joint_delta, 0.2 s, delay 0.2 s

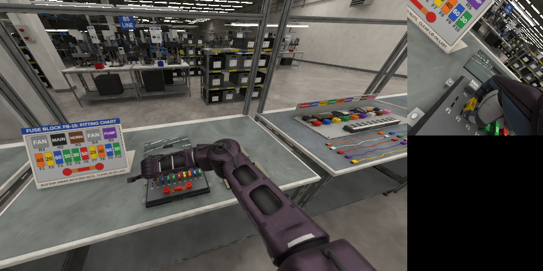R joints 85 2 -110 73 51 -61 88, 580 90 68, -1 1 -100, 100 2 -1, 14, tips 14 21 104, 14 56 106, 6 38 52, -8 36 47, -18 35 43. Torso joints 767. Base. Head -14 35. Camera 137 -23 605, 79 -20 -58, -25 -97 0

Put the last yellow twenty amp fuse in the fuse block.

R488499499490493508501487t503528489i504470487m500500500r500500500l500500500 B500500500 E499500
